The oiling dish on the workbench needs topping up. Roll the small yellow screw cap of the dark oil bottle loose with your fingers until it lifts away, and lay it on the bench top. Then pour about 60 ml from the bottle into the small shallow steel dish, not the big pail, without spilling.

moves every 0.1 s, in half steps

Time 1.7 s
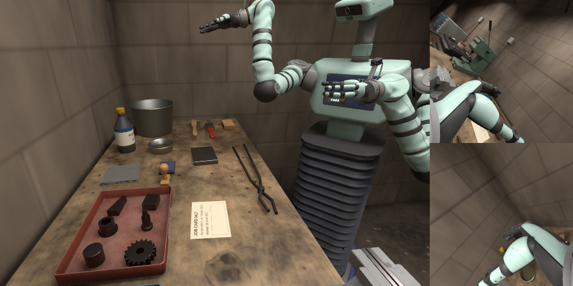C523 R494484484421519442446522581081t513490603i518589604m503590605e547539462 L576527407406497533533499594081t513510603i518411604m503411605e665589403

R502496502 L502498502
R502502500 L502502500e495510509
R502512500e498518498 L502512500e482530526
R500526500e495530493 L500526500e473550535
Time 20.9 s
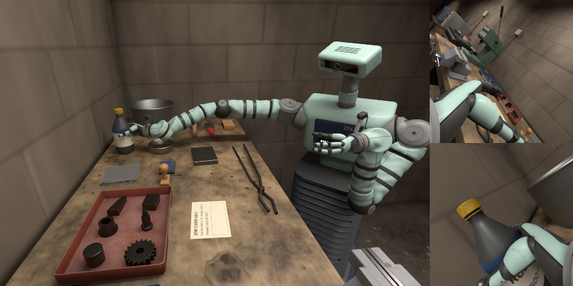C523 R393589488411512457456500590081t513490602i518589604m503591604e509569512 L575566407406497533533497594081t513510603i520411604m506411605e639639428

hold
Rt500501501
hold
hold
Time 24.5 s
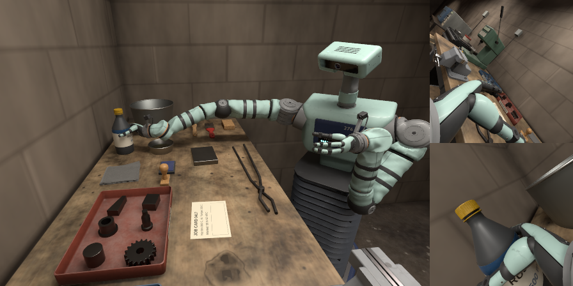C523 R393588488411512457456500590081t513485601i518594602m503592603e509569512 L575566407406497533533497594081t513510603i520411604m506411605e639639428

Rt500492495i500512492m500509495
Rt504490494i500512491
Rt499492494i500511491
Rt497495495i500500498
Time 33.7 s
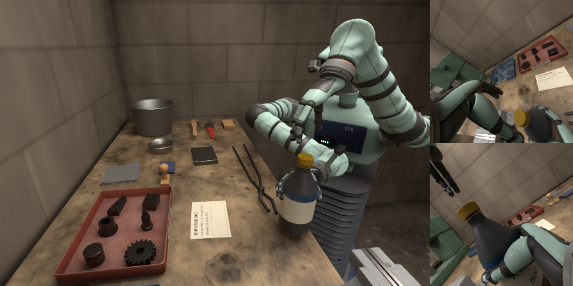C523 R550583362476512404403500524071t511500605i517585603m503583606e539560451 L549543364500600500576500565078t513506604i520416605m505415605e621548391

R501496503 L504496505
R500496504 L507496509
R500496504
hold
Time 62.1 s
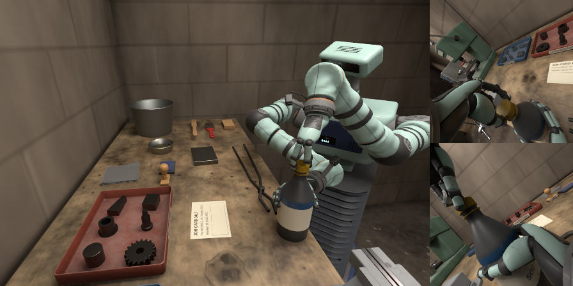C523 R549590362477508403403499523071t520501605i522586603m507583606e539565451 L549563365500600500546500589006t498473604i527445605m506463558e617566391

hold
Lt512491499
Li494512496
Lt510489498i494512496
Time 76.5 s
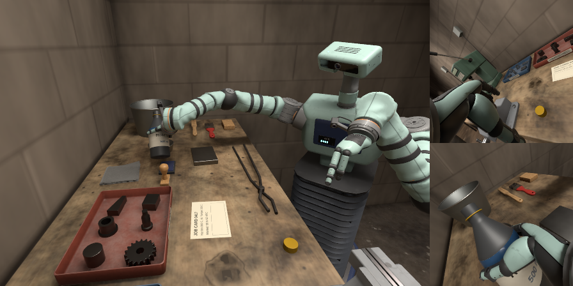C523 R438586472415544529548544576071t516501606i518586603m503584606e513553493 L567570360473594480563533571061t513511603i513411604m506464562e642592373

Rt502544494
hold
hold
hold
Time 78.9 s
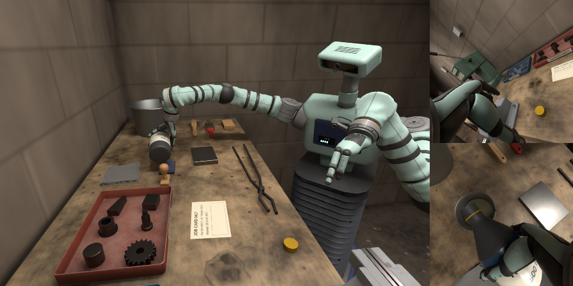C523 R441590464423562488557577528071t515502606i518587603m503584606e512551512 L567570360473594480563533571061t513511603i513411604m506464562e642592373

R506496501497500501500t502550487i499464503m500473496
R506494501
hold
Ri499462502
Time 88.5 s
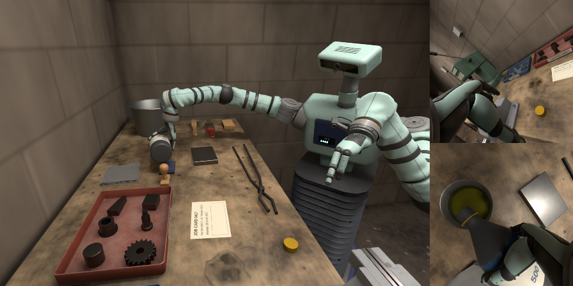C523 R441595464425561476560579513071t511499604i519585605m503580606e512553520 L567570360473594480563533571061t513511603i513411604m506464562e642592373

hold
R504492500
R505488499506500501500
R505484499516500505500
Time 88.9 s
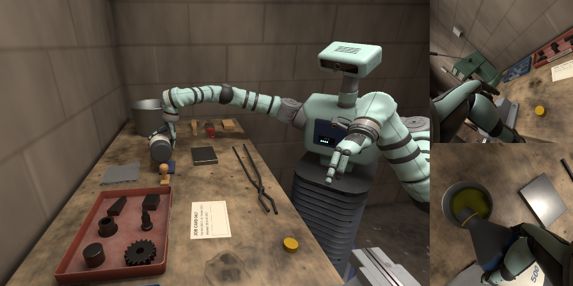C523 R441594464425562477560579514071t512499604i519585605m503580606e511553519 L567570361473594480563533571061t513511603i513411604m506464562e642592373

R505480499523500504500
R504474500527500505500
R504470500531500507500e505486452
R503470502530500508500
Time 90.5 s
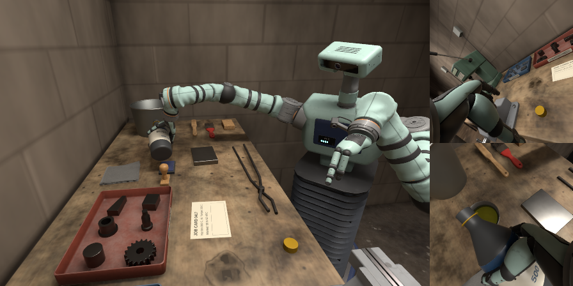C523 R440586465420560499554573542071t511499604i519585605m503580606e512549506 L567570360473594480563533571061t513511603i513411604m506464562e642592373

hold
hold
hold
hold
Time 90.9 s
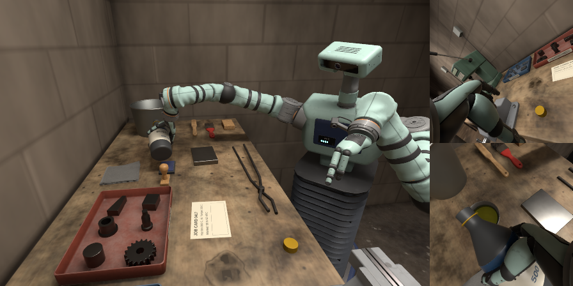C523 R440586465420560499554573542071t511499604i519585605m503580606e512549506 L567570360473594480563533571061t513511603i513411604m506464562e642592373

hold
hold
hold
hold
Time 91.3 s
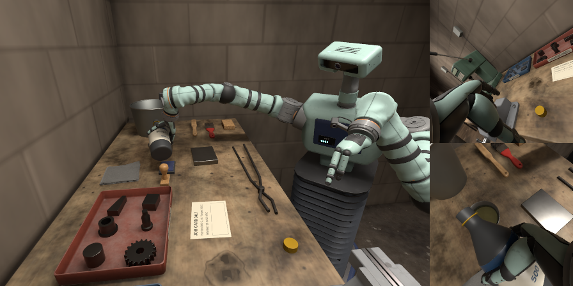C523 R440586465420560499554573542071t511499604i519585605m503580606e512549506 L567570360473594480563533571061t513511603i513411604m506464562e642592373

hold
hold
hold
hold
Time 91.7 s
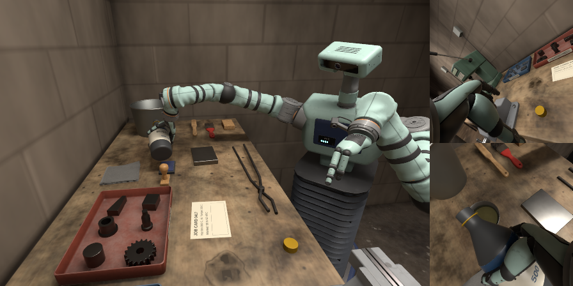C523 R440586465420560499554573542071t511499604i519585605m503580606e512549506 L567570360473594480563533571061t513511603i513411604m506464562e642592373

hold
hold
hold
hold
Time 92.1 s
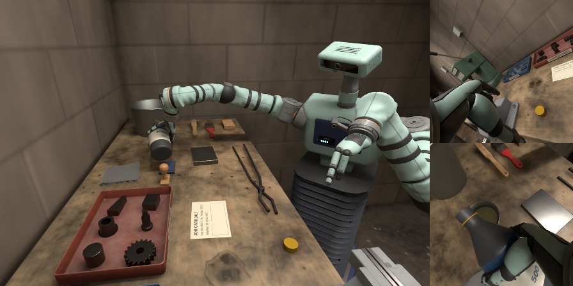C523 R440586465420560499554573542071t511499604i519585605m503580606e512549506 L567570360473594480563533571061t513511603i513411604m506464562e642592373

hold
hold
hold
hold
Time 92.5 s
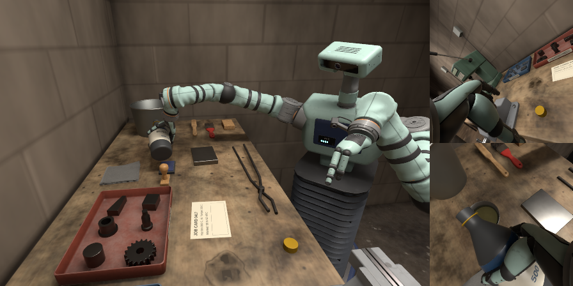C523 R440586465420560499554573542071t511499604i519585605m503580606e512549506 L567570360473594480563533571061t513511603i513411604m506464562e642592373

hold
hold
hold
hold
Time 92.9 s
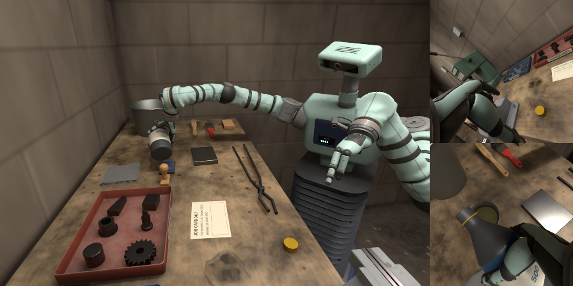C523 R440586465420560499554573542071t511499604i519585605m503580606e512549506 L567570360473594480563533571061t513511603i513411604m506464562e642592373

hold
hold
hold
hold
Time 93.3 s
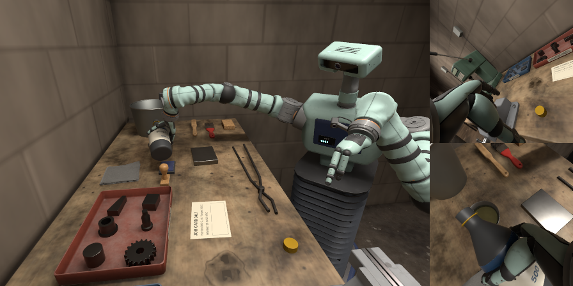C523 R440586465420560499554573542071t511499604i519585605m503580606e512549506 L567570360473594480563533571061t513511603i513411604m506464562e642592373

hold
hold
hold
hold
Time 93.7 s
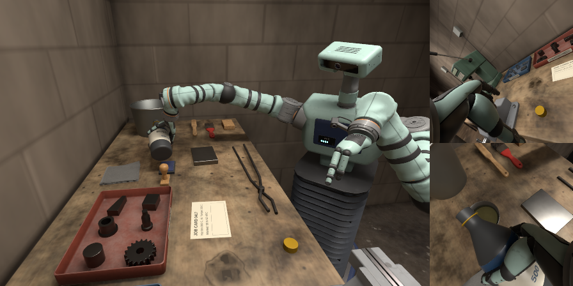C523 R440586465420560499554573542071t511499604i519585605m503580606e512549506 L567570360473594480563533571061t513511603i513411604m506464562e642592373

hold
hold
hold
hold
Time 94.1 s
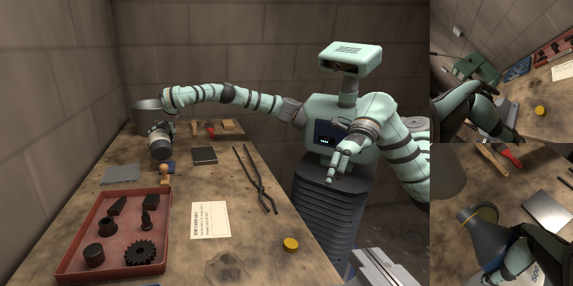C523 R440586465420560499554573542071t511499604i519585605m503580606e512549506 L567570360473594480563533571061t513511603i513411604m506464562e642592373

hold
hold
hold
hold
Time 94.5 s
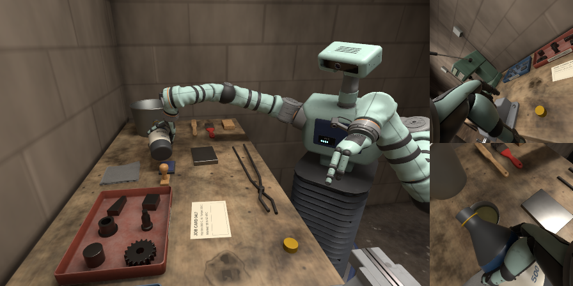C523 R440586465420560499554573542071t511499604i519585605m503580606e512549506 L567570360473594480563533571061t513511603i513411604m506464562e642592373

hold
hold
hold
hold
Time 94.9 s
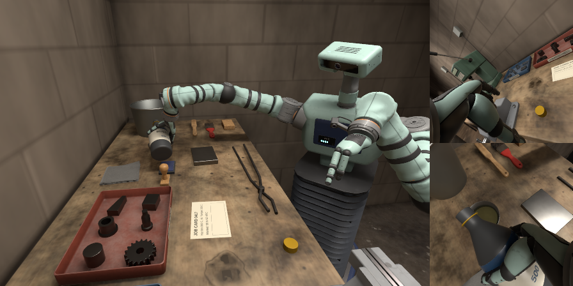C523 R440586465420560499554573542071t511499604i519585605m503580606e512549506 L567570360473594480563533571061t513511603i513411604m506464562e642592373

hold
Rt506553488i498463500m501476495
hold
hold
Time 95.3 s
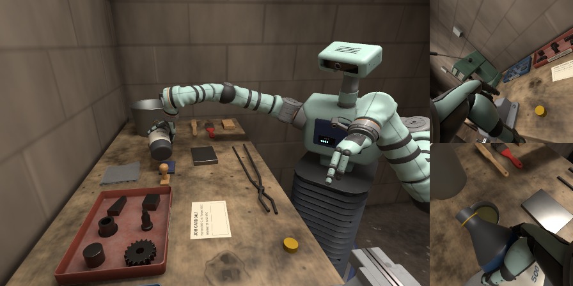C523 R440586465420560499554573542071t511499604i519584605m503580606e512549506 L567570360473594480563533571061t513511603i513411604m506464562e642592373

hold
hold
hold
hold
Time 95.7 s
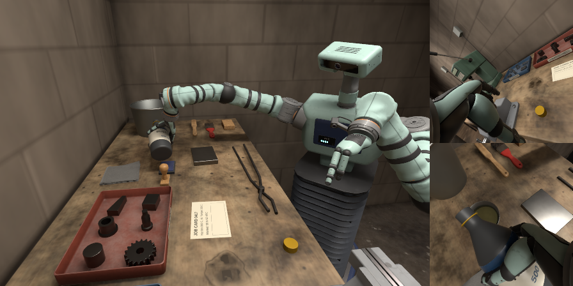C523 R440586465420560499554573542070t511499604i519583605m503580606e512549506 L567570360473594480563533571061t513511603i513411604m506464562e642592373

hold
hold
hold
hold
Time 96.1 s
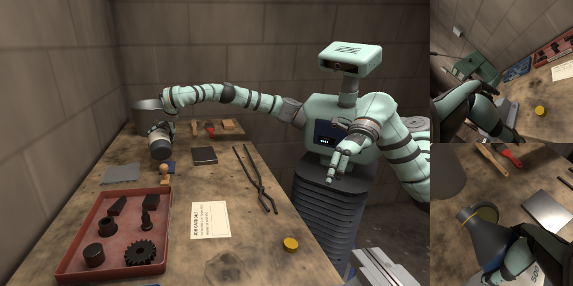C523 R440586465420560499554573542070t511499604i519584605m503580606e512549506 L567570360473594480563533571061t513511603i513411604m506464562e642592373

hold
hold
hold
hold
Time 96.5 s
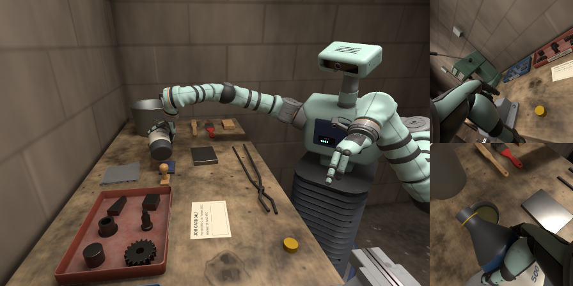C523 R440586465420560499554573542070t511499604i519584605m503580606e512549506 L567570360473594480563533571061t513511603i513411604m506464562e642592373

hold
hold
R505500499492500498500
R505506499483500497500
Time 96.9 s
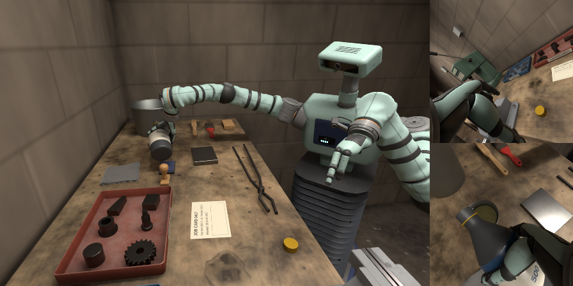C523 R440587464421561496555574539070t511499604i519584605m503580606e512550507 L567570360473594480563533571061t513511603i513411604m506464562e642592373

R505510499477500496500
R506514501472500493500
R506518501469500493500
R503516502471500494500
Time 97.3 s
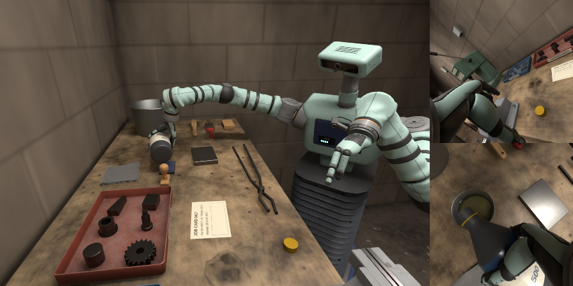C523 R441592464423562484558578523070t511499604i519584605m503580606e512551514 L567570360473594480563533571061t513511603i513411604m506464562e642592373

R503512502475498495500
R505508503481498496500
R506502501489500498500
hold
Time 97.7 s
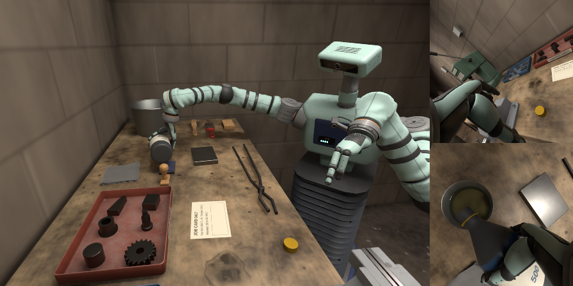C523 R441595464424561477560579514070t512499604i519584605m503580606e512553519 L567570360473594480563533571061t513511603i513411604m506464562e642592373

R504494500
hold
hold
hold
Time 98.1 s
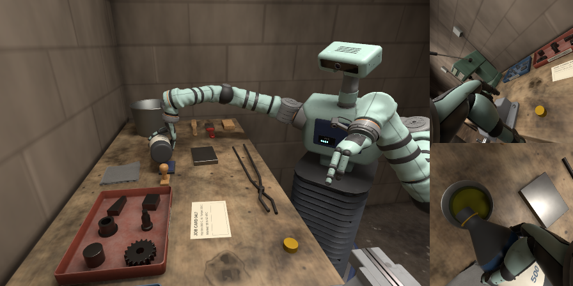C523 R441595464425561477560579514070t512499604i519584605m503580606e512553519 L567570360473594480563533571061t513511603i513411604m506464562e642592373

hold
hold
hold
hold
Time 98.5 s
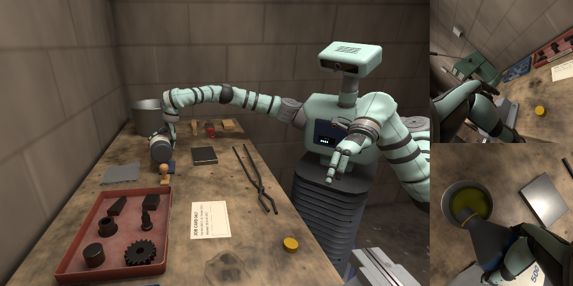C523 R441595464425561477560579514070t512499604i519584605m503580606e512553519 L567570360473594480563533571061t513511603i513411604m506464562e642592373

R504488500508500502500
R504480500517500503500
R505474499525500505500
R504470500531500507500
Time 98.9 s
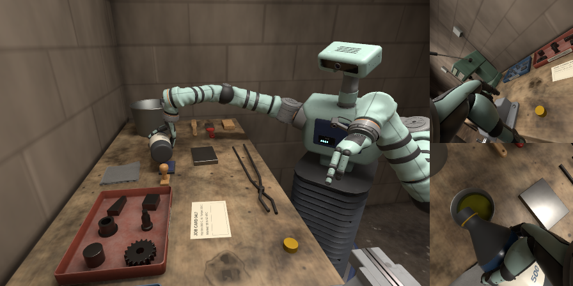C523 R441591464423562486557578526070t512499604i519584605m503580606e511552515 L567570360473594480562533571061t513511603i513411604m506464562e642592373

R503468502533500508500
R504470505533502508500
R504474505528502507500
R504478505520500505500
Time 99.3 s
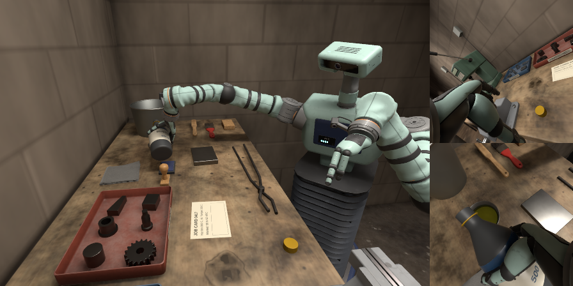C523 R440586465420560499554573543070t511499604i519584605m503580606e512550507 L567570360473594480562533571061t513511603i513411604m506464562e642592373

R505486503512500503500
hold
hold
R504494500
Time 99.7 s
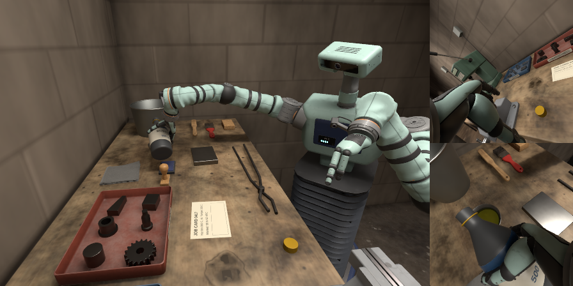C523 R440585465419559502553571546070t511499604i519584605m503580606e512550505 L567570360473594480563533571061t513511603i513411604m506464562e642592373

hold
hold
hold
hold
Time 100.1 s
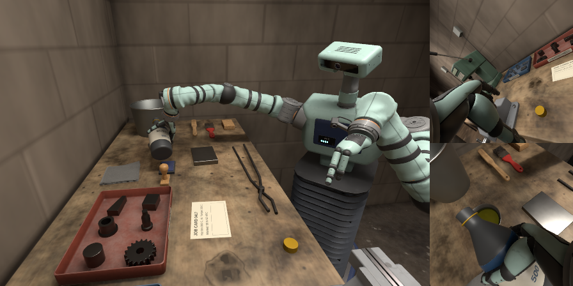C523 R440585465419559502553571546070t511499604i519584605m503580606e512550505 L567570360473594480563533571061t513511603i513411604m506464562e642592373

hold
hold
hold
hold
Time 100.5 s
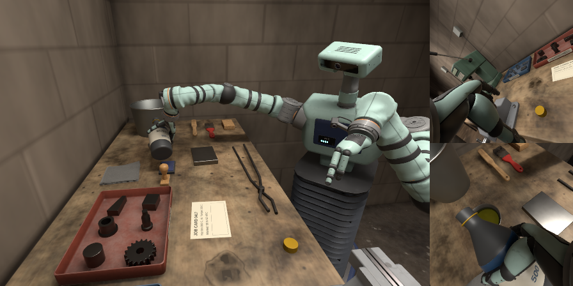C523 R440585465419559502553571546070t511499604i519584605m503580606e512550505 L567570360473594480563533571061t513511603i513411604m506464562e642592373

hold
hold
hold
hold
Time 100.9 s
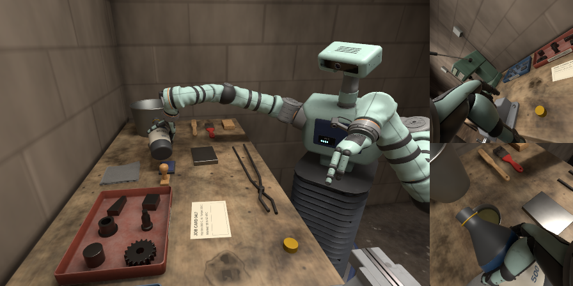C523 R440585465419559502553571546070t511499604i519584605m503580606e512550505 L567570360473594480563533571061t513511603i513411604m506464562e642592373

hold
hold
hold
hold
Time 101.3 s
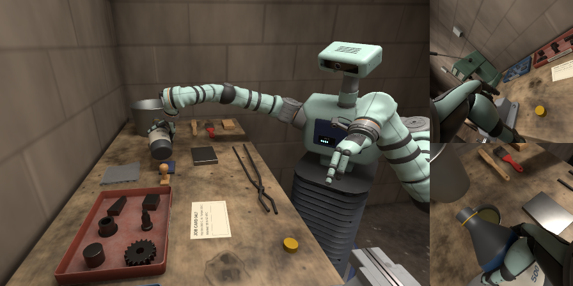C523 R440585465419559502553571546070t512499604i519584605m503580606e512550505 L567570360473594480563533571061t513511603i513411604m506464562e642592373

hold
hold
hold
hold
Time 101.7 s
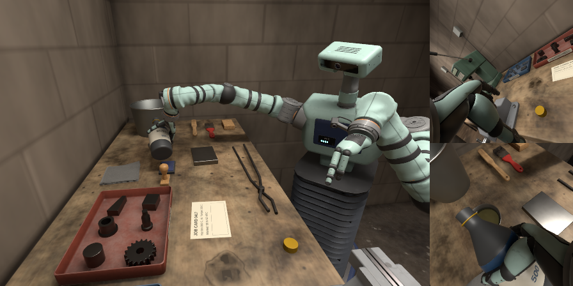C523 R440585465419559502553571546070t511499604i519584605m503580606e512550505 L567570360473594480563533571061t513511603i513411604m506464562e642592373

hold
hold
hold
hold
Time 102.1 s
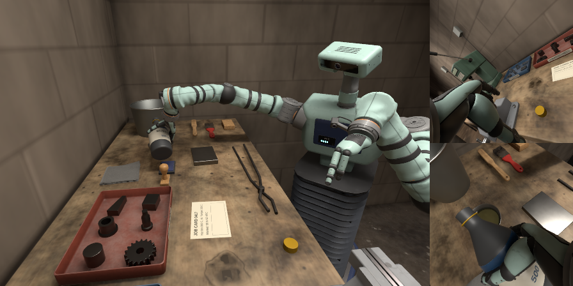C523 R440585465419559502553571546070t511499604i519584605m503580606e512550505 L567570360473594480563533571061t513511603i513411604m506464562e642592373

hold
hold
hold
hold
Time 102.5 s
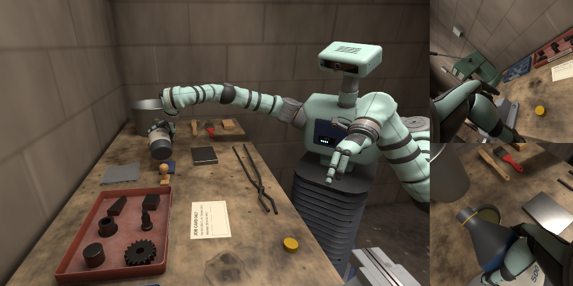C523 R440585465419559502553571546070t512499604i519584605m503580606e512550505 L567570360473594480563533571061t513511603i513411604m506464562e642592373

hold
hold
hold
hold
